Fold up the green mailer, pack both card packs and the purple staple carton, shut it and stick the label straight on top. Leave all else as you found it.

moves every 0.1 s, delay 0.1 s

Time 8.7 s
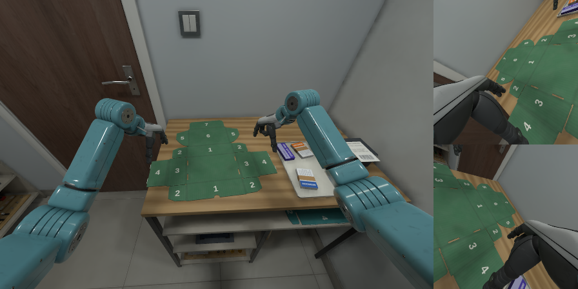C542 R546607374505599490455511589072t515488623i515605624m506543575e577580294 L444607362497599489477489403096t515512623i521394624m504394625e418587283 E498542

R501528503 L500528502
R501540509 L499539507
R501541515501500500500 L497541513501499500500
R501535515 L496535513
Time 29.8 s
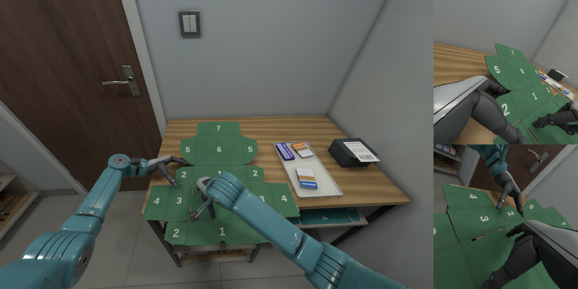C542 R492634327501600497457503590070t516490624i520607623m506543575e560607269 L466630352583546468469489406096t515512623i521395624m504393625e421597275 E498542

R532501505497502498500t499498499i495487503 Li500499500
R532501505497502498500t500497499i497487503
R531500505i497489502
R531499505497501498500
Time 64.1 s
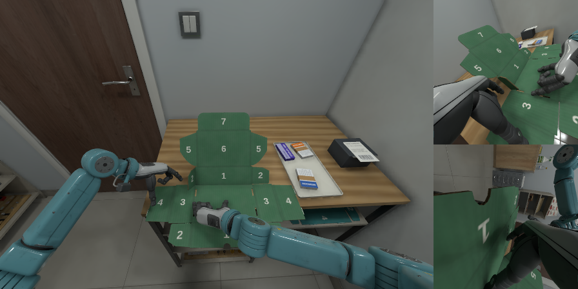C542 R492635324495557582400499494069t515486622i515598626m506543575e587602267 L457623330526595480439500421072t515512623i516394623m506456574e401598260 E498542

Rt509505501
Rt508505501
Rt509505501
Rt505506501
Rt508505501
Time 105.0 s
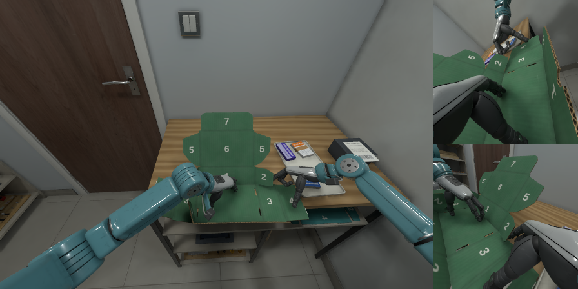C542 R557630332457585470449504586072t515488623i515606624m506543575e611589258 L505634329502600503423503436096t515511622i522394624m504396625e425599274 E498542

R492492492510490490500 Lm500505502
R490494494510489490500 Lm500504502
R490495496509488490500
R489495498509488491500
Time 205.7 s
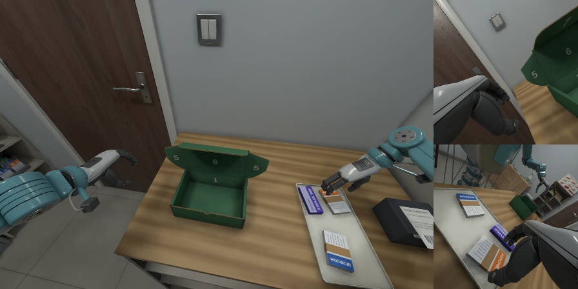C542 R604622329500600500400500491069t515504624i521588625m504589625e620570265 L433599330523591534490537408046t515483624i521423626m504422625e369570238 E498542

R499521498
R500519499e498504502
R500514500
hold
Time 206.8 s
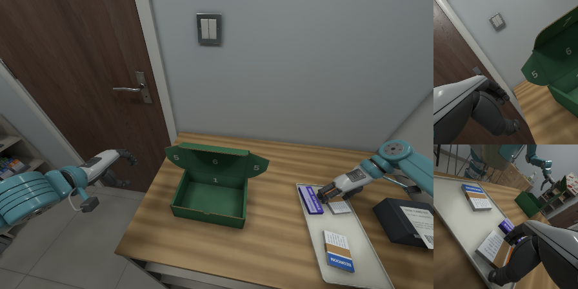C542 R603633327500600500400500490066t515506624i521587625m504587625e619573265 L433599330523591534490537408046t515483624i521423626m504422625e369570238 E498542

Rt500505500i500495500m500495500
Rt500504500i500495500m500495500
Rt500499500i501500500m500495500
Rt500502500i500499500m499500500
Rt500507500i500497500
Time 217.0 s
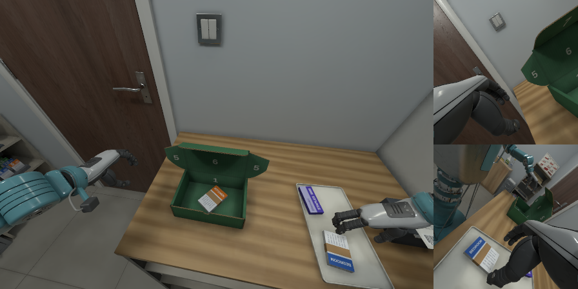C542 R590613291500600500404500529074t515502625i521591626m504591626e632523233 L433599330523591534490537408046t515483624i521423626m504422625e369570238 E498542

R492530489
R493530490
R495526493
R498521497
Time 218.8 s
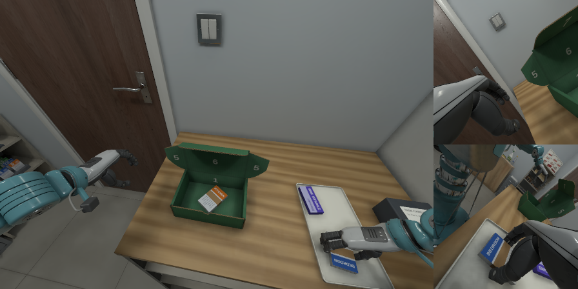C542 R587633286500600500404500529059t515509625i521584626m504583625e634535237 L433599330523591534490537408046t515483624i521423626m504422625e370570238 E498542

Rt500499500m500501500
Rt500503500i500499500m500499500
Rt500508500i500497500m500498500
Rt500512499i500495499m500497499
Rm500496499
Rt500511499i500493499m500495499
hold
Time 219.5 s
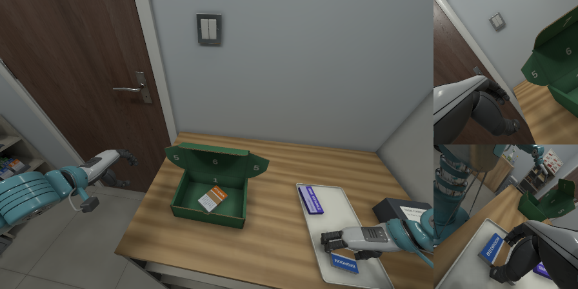C542 R587633286500600500404500529056t515511624i521581625m504582625e634535237 L433599330523591534490537408046t515483624i521423626m504422625e369570238 E498542

R500499500
R500493500
R500485501
R499476501
R499469501
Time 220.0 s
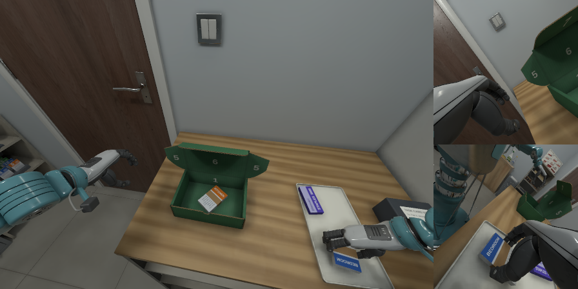C542 R587629286500600500404500529055t515511624i521581625m504581625e634533236 L433599330523591534490537408046t515483624i521423626m504422625e369570238 E498542

R497462502501501500500
R492460505
R480467513501504501500
R467479522502506501500
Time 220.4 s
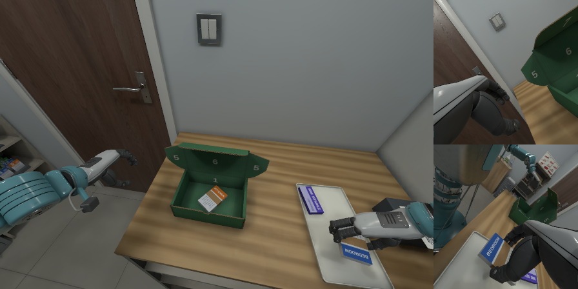C542 R584613288500600501405500531055t515511624i521581625m504581625e632522233 L433599330523591534490537408046t515483624i521423626m504422625e370570238 E498542

R459489527502507501500
R457494527502506502500e504531524
R462496523502506502500
R469497520503506502500
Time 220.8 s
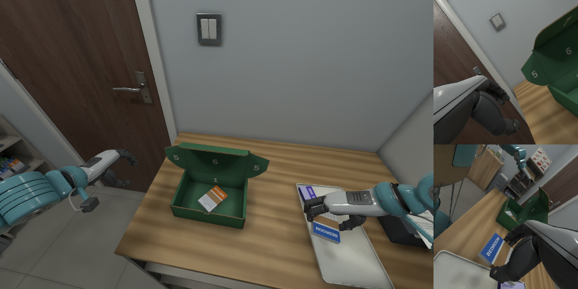C542 R570609297499600503408498538055t515511624i521581625m504581625e633528240 L433599330523591534490537408046t515483624i521423626m504422625e370570238 E498542

R475497519503506502500e495589499
R472497522503507501500
R462497526503507501500
R454497526503507501500
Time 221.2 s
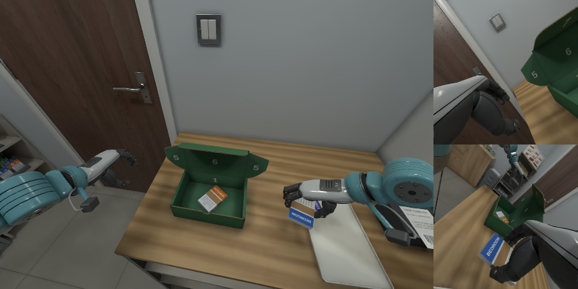C542 R556608307498600507412495547055t515511624i521581625m504581625e631561242 L433599330522591534490537408046t515483624i521423626m504422625e369570238 E498542

R452497523503507501500
R452498518504507501500
R452500514504507502500t501511500
R452501511503507502500
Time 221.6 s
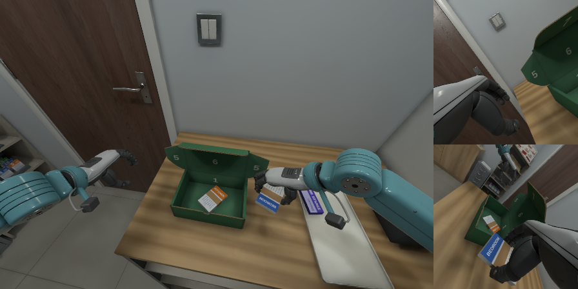C542 R536607316497599511417491556055t515511624i521581625m504581625e615583258 L433599330522591534490537408046t515483624i521423626m504422625e369570238 E498542

R452502508503507501500
R452502506503507501500
R452502505503507501500
R453502505503506502500
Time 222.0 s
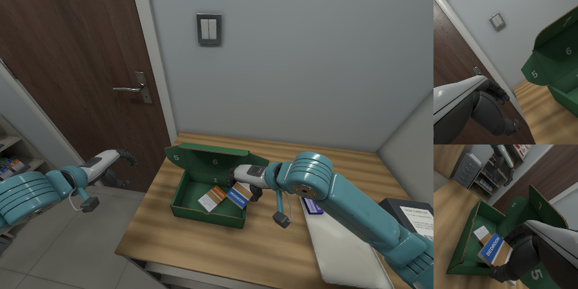C542 R516608320497599515424488563055t516511625i521581625m504581625e597594269 L433599330522591534490537408046t515483624i521423626m504422625e370570238 E498542

R454503505503506502500
R461502504502505501500
R471501503502504500500
R483501502
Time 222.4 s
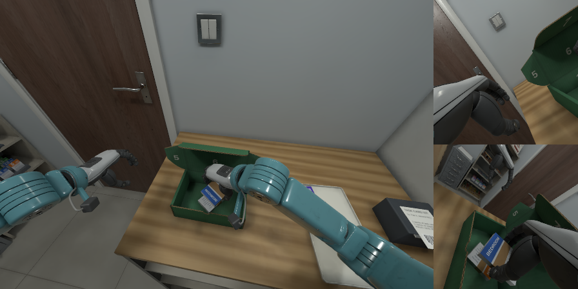C542 R498609322497598519429485569055t516511625i521581625m504581625e579600275 L433599330522591534490537408046t515483624i521423626m504422625e370570238 E498542

R493501501501501501500
hold
hold
R500502500499500500500
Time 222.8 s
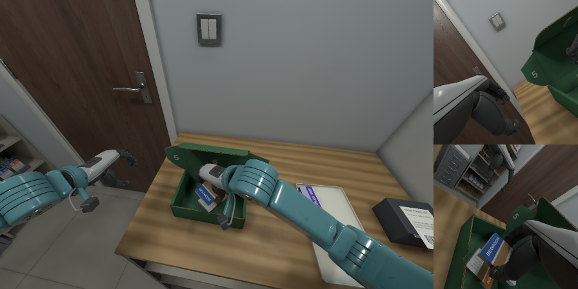C542 R495609323497598520431483570055t516511625i521581625m504581625e574600276 L433599330523591534490537408046t515483624i521423626m504422625e369570238 E498542

R498511503495500497500
R497522507490501495500
R497530510490501496500
R499532509493500499500
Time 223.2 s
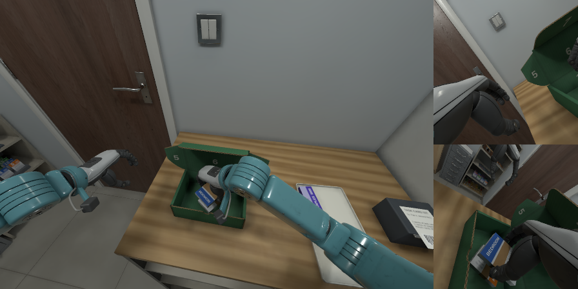C542 R495616324501599511431493572055t516511625i521581625m504581625e572600277 L433599330523591534490537408046t515483624i521423626m504422625e370570238 E498542

R501529507495500500500
R502523505497500501500
R501517504498500501500
R500512502
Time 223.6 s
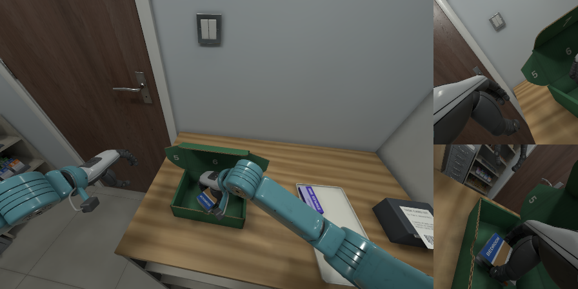C542 R495627327501600504431498572055t516511625i521581625m504581625e572601275 L433599330523591534490537408046t515483624i521423626m504422625e369570238 E498542

R500506501
hold
hold
R500500500
hold
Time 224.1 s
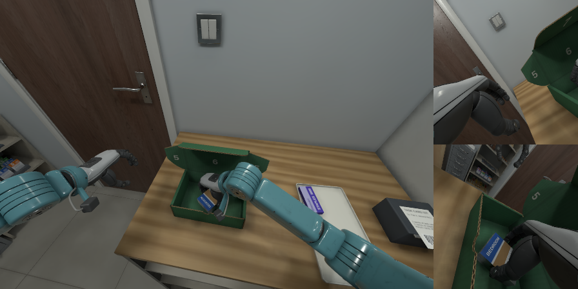C542 R495629327501600504431498572055t516511625i521581625m504581625e572602274 L433599330523591534490537408046t515483624i521423626m504422625e369570238 E498542

Rt500505500i500497500m500498500
Rt500499500i500499500m500499500
Ri500501500m500501500
Rt500499500i500502500m500502500
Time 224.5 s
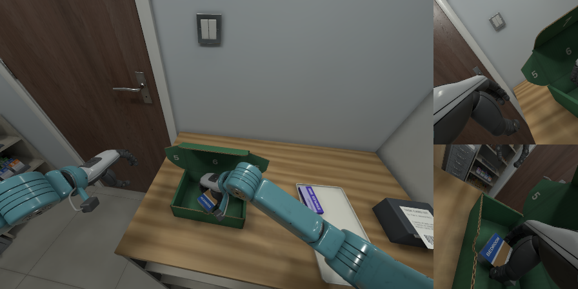C542 R495629327501600504431498572057t515509625i521582625m504582625e572602274 L433599330523591534490537408046t515483624i521423626m504422625e369570238 E498542

Rt500499500i500503500m500503500
Rt500498500i500503500m500503500
Rt500493500i500508500m500508500
Rt500494500
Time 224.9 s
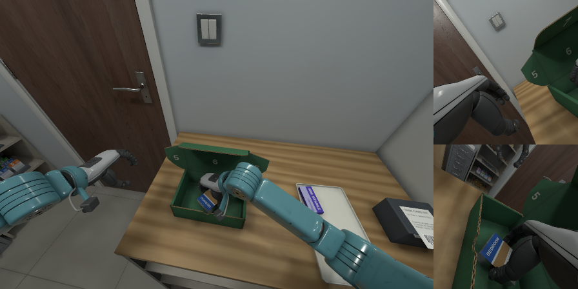C542 R495629327501600504431498572062t515507625i521585625m504585625e572602274 L433599330523591534490537408046t515483624i521423626m504422625e369570238 E498542

hold
hold
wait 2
R500496500
R500489500
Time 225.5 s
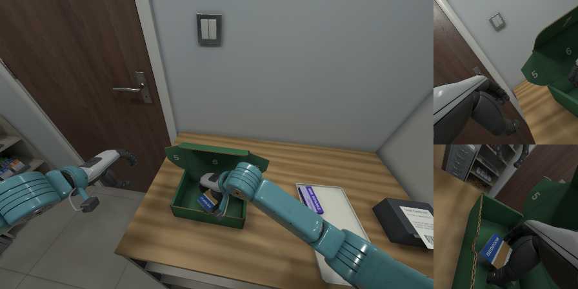C542 R495629327501600504431498572074t515502625i521591625m504591625e572602274 L433599330523591534490537408046t515483624i521423626m504422625e369570238 E498542

R499481499
R499475495502500499500
R499471491505500500500
R500469489508500501500
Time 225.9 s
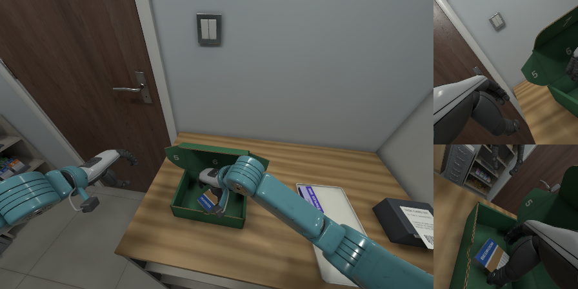C542 R494621326501600506431497572074t515502625i521591625m504591625e571601276 L433599330523591534490537408046t515483624i521423626m504422625e369570238 E498542

R502472490510500502500
R503478492509499503500
R502487494506499503500
R501494498
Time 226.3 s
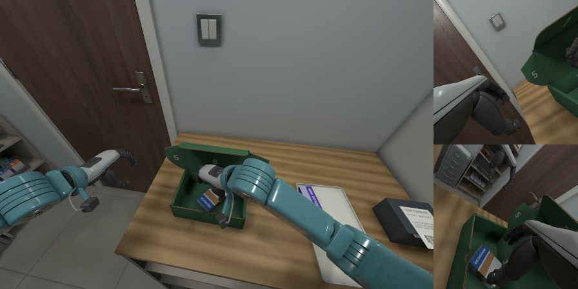C542 R495610323497598518430485570074t515502625i521591625m504591625e573600276 L433599330523591534490537408046t515483624i521423626m504422625e369570238 E498542

hold
hold
hold
R512499498500498500500i500496500m500497500
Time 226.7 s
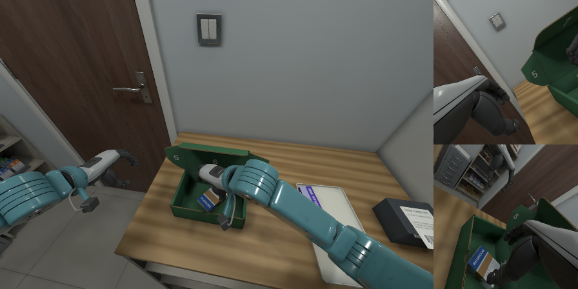C542 R495609322497598520430484570074t515502625i521591625m504591625e574601275 L433599330523591534490537408046t515483624i521423626m504422625e369570238 E498542

R525499497499494499500t500506499i500494500m500495500
R539498495498491499500t500508499i500494500m500495500
R547497495497489499500t500503499i500496500m500495500
R551497494497489498500i500499500m500499500
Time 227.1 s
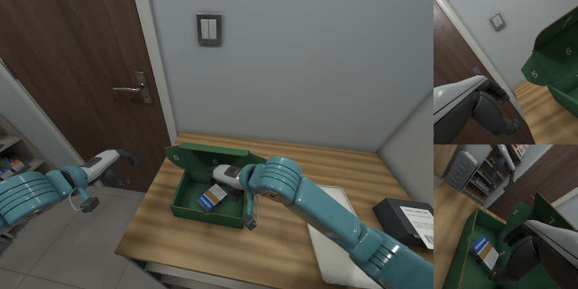C542 R507608321496598518424486563063t516508624i521585625m504586625e584599273 L433599330523591534490537408046t515483624i521423626m504422625e369570238 E498542

R552498494497488498500t500504500i500496500m500498500
R552498495497488498500t500503500i500499500
R552498497497488498500t500505500i500497500m500498500
R551499500497488498500t499500500i500501500m500499500
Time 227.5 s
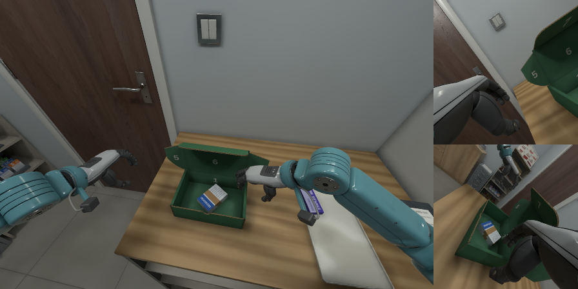C542 R529607318496599513414490550058t516510624i521583625m504584625e606589266 L433599330523591534490537408046t515483624i521423626m504422625e369570238 E498542

R550501503497488498500
R548503506497487498500
R547504510497487498500t500499500
R546506513497487498500
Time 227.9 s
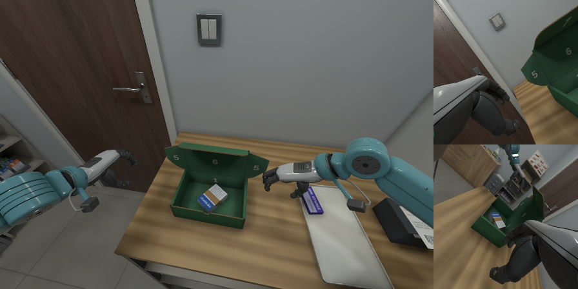C542 R549608320497600509406494534058t515510624i521583625m504584625e620577258 L433599330523591534490537408046t515483624i521423626m504422625e369570238 E498542

R546506515497487498500
R545507515497486498500
R545506516497486498500
R543506515497487497500
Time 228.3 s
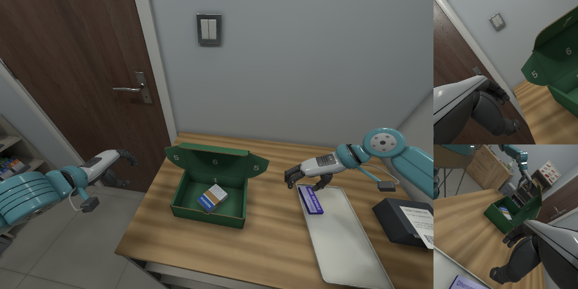C542 R569610326497600504401497515058t515510624i521583625m504584625e622573258 L433599330523591534490537408046t515483624i521423626m504422625e369570238 E498542

R540506514498488497500
R532505511498491498500
R523503508498494498500
R512502505499496499500
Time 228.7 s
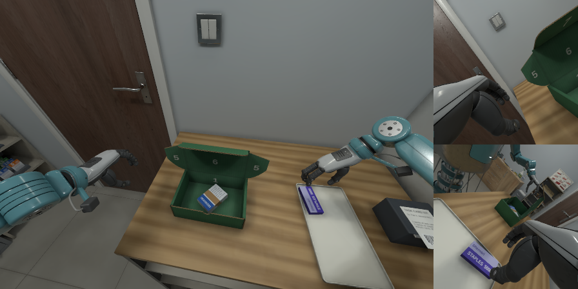C542 R584612331499600500400499500058t515510624i521583625m504584625e619572264 L433599330523591534490537408046t515483624i521423626m504422625e369570238 E498542

R504501502
hold
hold
R499511496500501499500
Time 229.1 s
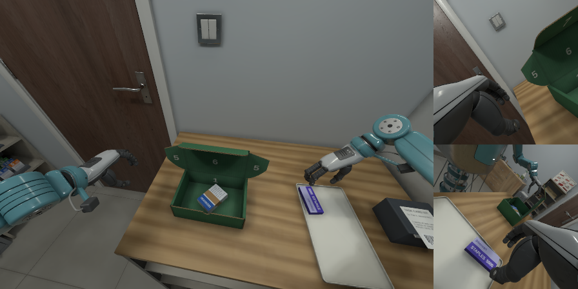C542 R586613331499600500400499498058t515510624i521583625m504584625e618572267 L433599330523591534490537408046t515483624i521423626m504422625e369570238 E498542

R497522491
R497529488
R498529490500501500500
R498527494
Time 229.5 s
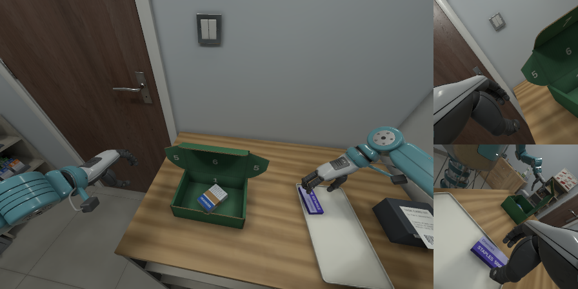C542 R585622328500600499400500499058t515510624i521583625m504584625e619574263 L433599330523591534490537408046t515483624i521423626m504422625e369570238 E498542

R499522497
R502515499
R505508500
R507504500
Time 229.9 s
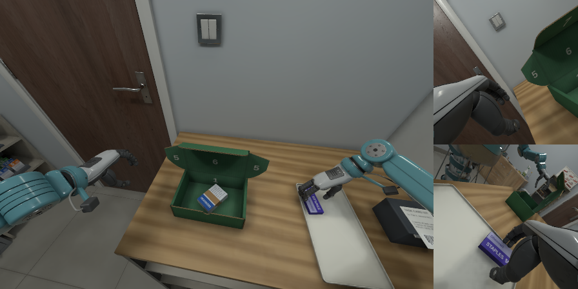C542 R585630327500600500400500499059t515510624i521584625m504584625e618577261 L433599330523591534490537408046t515483624i521423626m504422625e370570238 E498542

R509504500
R511504500500500499500
R511505500
R508508499
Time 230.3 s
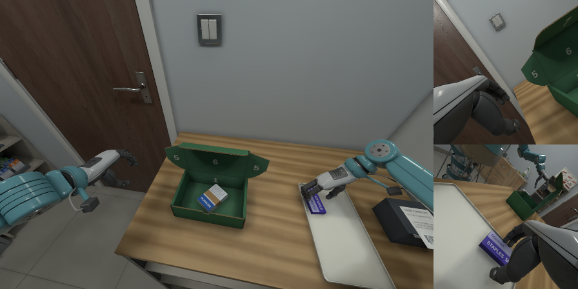C542 R588630327499600500400499499060t515510624i521585625m504585625e618577261 L433599330523591534490537408046t515483624i521423626m504422625e370570238 E498542

R506511499i500498501
R505512499i500497501
R504511499m500497501
Ri500495500
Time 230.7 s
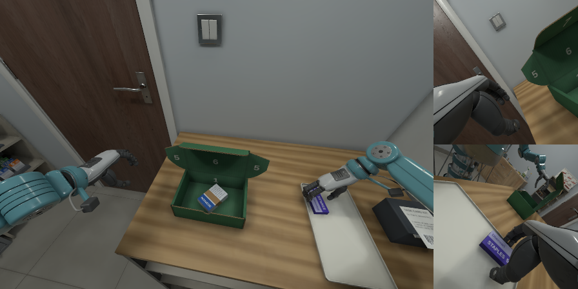C542 R590632327499600500400499499059t515510624i521585626m504584625e618577261 L433599330523591534490537408046t515483624i521423626m504422625e370570238 E498542

Ri500499500
hold
Rt500506500i500496499m500495500
hold
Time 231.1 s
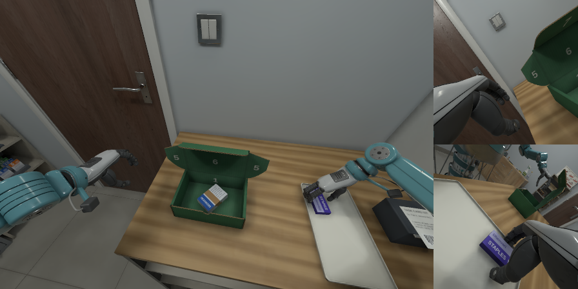C542 R590633327500600500400500499057t515510624i521583626m504582625e618578261 L433599330523591534490537408046t515483624i521423626m504422625e369570238 E498542

Ri500495500m500495500
Rt500504500i500495500m500495500
Rt500504500i500495500m500495500
Rt500504500i500495500m500495500
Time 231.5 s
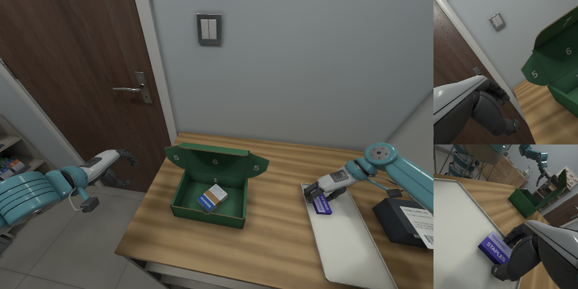C542 R590633327500600500400500499045t515516624i521577625m504576625e618578261 L433599330523591534490537408046t515483624i521423626m504422625e370570238 E498542

Rt500499500i500495500m500495500
Rt500501500i500499500m500499500
Rt500506499i500498499
Rt501512499i500496499m500499499
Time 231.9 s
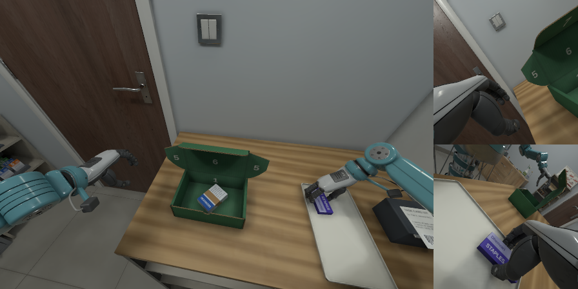C542 R590633327500600500400500499042t515516624i521575625m504573625e618578261 L433599330523591534490537408046t515483624i521423626m504422625e369570238 E498542

Ri500495499m500498499
Rt501511498i500494499m500496499
Ri500493499
hold
R500496500t500510499
R500489500
R500478501
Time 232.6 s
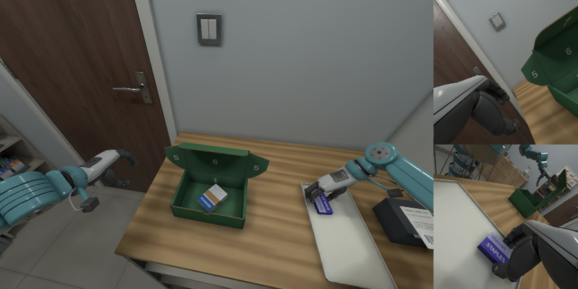C542 R590632326500600500400500499040t515518624i521574625m504574625e618577261 L433599330523591534490537408046t515483624i521423626m504422625e369570238 E498542

R500468500
R497460499500501500500
R491456497501503501500
R478463492501507501500
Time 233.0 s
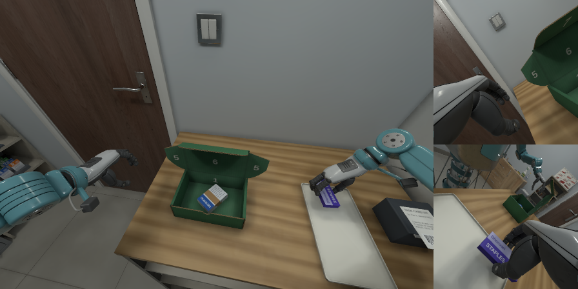C542 R589618326500600500400500500040t515518624i521574625m504574625e621573261 L433599330523591534490537408046t515483624i521423626m504422625e369570238 E498542

R463476486502512502500
R452487481503516503500e513491477
R448492479504517503500
R446495480504517503500
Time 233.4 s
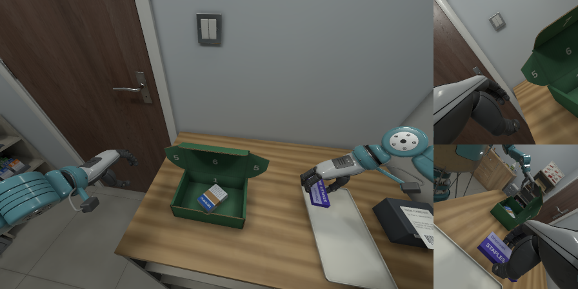C542 R573609320499600504402498518040t515518624i521574625m504574625e625569254 L433599330523591534490537408046t515483624i521423626m504422625e369570238 E498542

R446496483504516503500
R446497487503515503500
R445498492503514503500
R446499498503513503500
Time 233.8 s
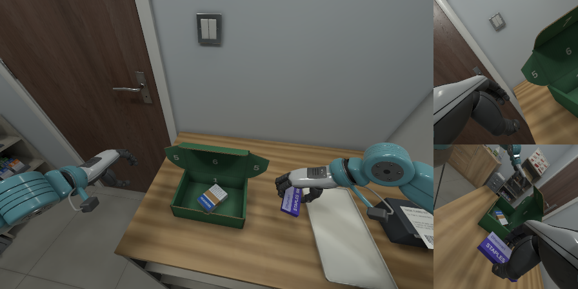C542 R551607314498600509408494539040t515518624i521574625m504574625e626570252 L433599330522591534490537408046t515483624i521423626m504422625e369570238 E498542

R447500503503512503500
R448501507503511503500
R448501509503510502500
R448501509502509502500t502511498
